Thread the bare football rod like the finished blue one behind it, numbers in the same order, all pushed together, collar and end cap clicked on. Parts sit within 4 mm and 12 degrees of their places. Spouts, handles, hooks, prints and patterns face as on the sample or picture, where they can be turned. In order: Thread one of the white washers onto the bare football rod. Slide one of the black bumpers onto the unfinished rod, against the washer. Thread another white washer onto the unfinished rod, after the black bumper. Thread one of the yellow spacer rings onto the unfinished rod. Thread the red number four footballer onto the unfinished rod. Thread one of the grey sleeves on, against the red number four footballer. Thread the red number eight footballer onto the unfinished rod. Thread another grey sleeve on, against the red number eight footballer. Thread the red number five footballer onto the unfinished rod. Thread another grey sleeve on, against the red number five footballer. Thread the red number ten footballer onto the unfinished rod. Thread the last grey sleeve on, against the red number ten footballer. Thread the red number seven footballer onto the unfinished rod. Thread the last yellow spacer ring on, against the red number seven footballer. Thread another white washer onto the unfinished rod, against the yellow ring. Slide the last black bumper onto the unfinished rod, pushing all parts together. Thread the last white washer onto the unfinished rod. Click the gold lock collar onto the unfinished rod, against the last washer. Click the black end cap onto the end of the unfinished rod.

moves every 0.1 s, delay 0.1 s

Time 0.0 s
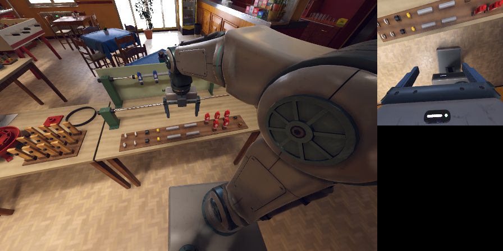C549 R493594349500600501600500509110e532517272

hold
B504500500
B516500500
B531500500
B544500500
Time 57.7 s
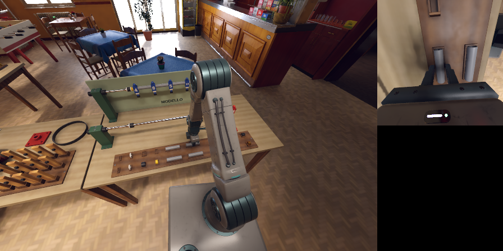C549 R507683369499600500522501402029e514544334

R500503500
hold
hold
R500500501500500500472
hold
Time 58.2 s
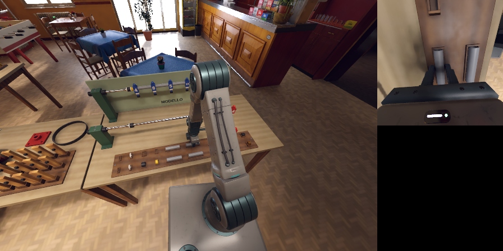C549 R507684369499600501522501402029e514545335

hold
hold
R501494500
R501484500
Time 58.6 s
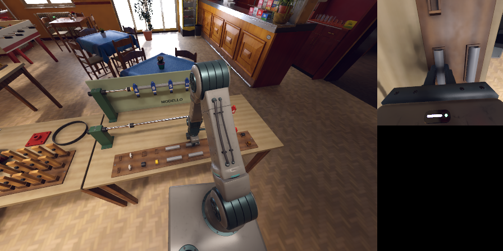C549 R507684369499600500522501402020e515544334

R508474504
R521468511
R534469519
R541475523
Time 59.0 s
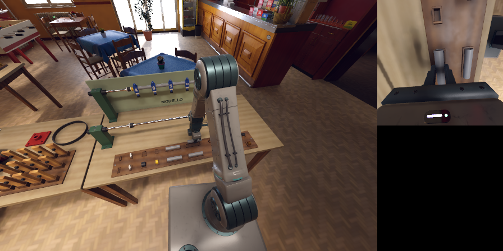C549 R513672373499600501522501402020e522537328

R544482524
R545486525
R546489525e527504506
R548491525
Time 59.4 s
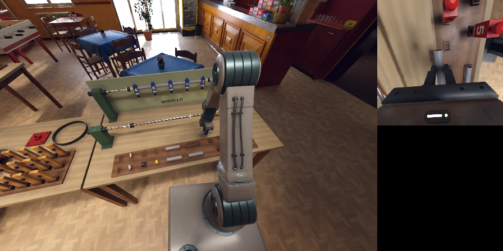C549 R532664383499600500522501402020e533537329

R549493523
R549494521
R550495519
R551495518
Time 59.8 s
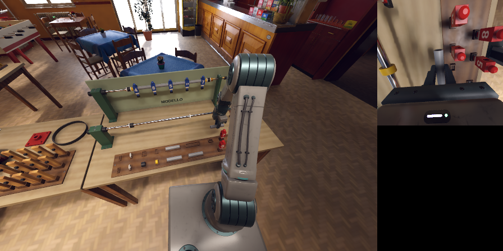C549 R554661393500600500522501402020e544541333

R552495517
R551495517
R550495518
R550494520
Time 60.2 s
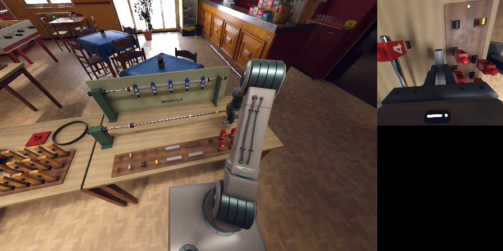C549 R576659401500600500522501402020e555547336

R548494524
R545494528500500500500
R536494535
R524493542
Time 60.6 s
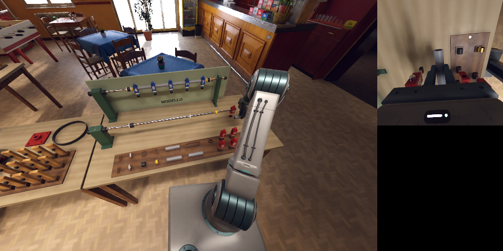C549 R597656412499600500522500402020e564559343

R511493541
R502495531
R498496519
hold
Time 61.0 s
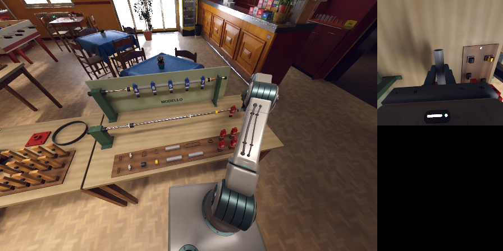C549 R601654427499600500522500402020e566572350

hold
hold
R500500500
R499500500
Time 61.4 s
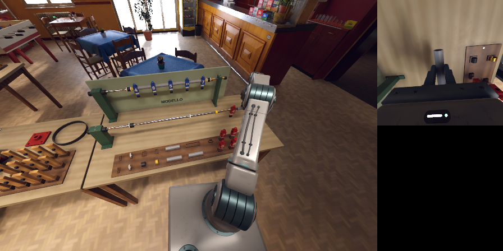C549 R600653428500600500522501402020e566572350

R495500499
R489500497
R482499496
R477499495
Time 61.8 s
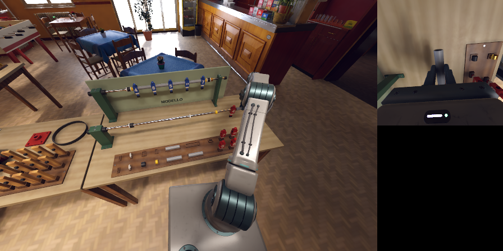C549 R596653427500600501522501402020e563569350

R470500494e487482494
R466500492
R464500492
R465500492
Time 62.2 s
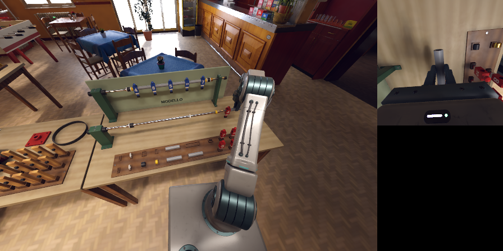C549 R582653424500600501522501402020e557561347

R469500493
R476500495
R487500498
hold
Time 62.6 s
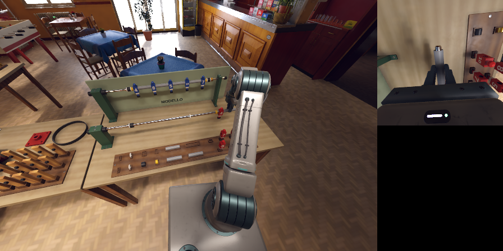C549 R572653422500600500522500402020e551556346

hold
hold
R500500500500500500516
hold
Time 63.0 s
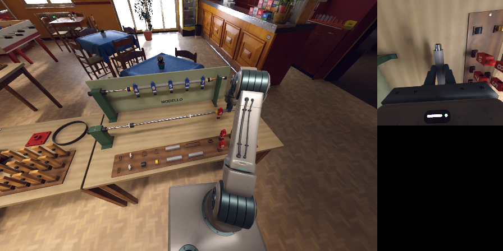C549 R572653422500600500522500402036e551556346

hold
hold
R501494499
R500484498
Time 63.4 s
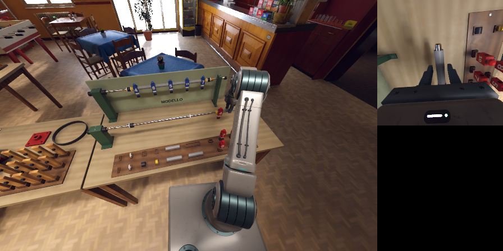C549 R572653422500600500522500402036e551556345

R500476489
R499472473
R499478458
R499491450
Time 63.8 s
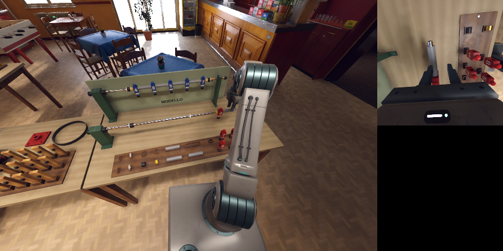C549 R571642411500600501522501402036e550544336

R500505447
R501512448
R501515448
R501516448
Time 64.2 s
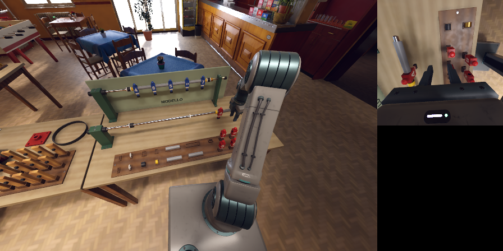C549 R572647388500600501522501402036e549534323

R501517449
R501517451
R500515459
R500510470
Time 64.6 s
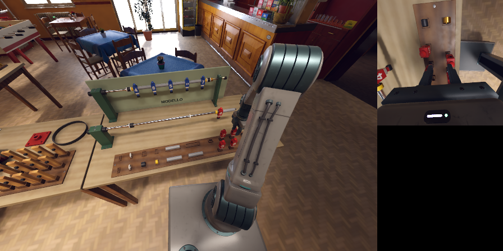C549 R572654368500600501522501402036e549529315

R500506483
R500502493
hold
hold
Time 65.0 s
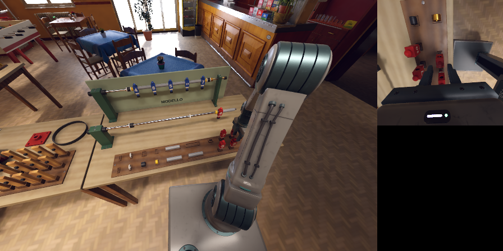C549 R572655363500600500522501402036e549528313

R500500501
R500506501
R501516500
R501525500e511511516
R501530500
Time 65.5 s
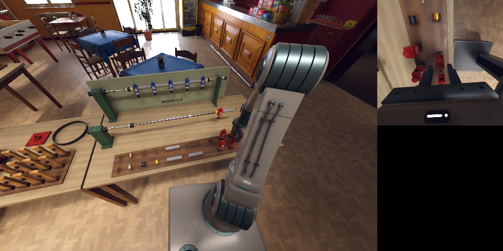C549 R572660363500600500522500402036e552531317

R501527500
R500520500
R500511500
R500504500
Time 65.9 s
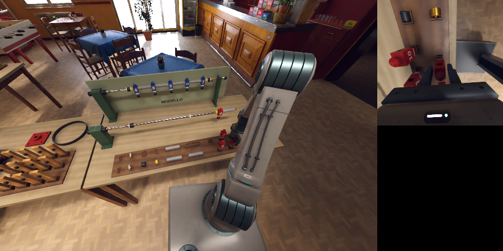C549 R573671363500600500522500402036e555536324

hold
hold
R500500500500500500464
hold
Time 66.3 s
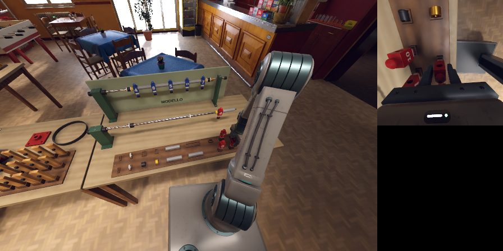C549 R573671363500600500522500402034e555536324

hold
hold
R500495500
R500485500
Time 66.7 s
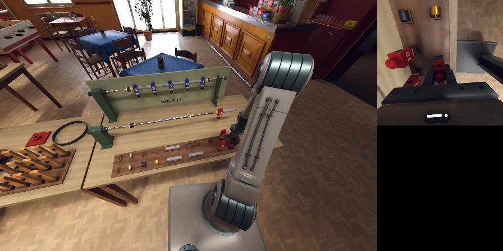C549 R572670363500600500522500402024e554536323

R503473501
R508461504
R518461510
R530471518
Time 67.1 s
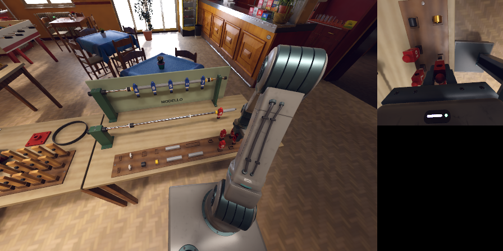C549 R577656366500600501522501402024e552530315

R537484527
R537494535
R531500541
R522503545
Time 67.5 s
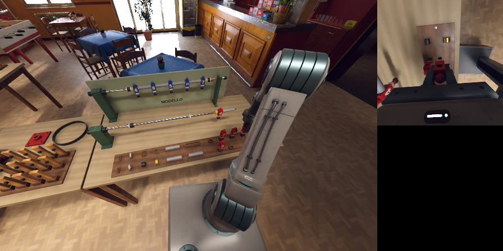C549 R591651380499600500522500402024e558536322

R514505549
R507506551
R501506552
R498506552
